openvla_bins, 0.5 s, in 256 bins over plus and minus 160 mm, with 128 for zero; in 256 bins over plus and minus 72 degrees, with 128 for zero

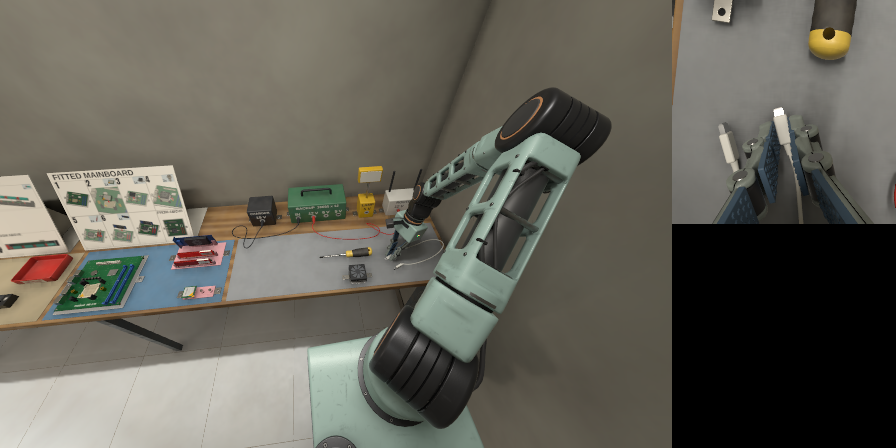R 212 114 852, -21 71 67, -49 -67 56, 11. Camera 751, 0 -64 -77

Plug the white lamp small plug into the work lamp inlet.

122 93 103 127 146 149 12
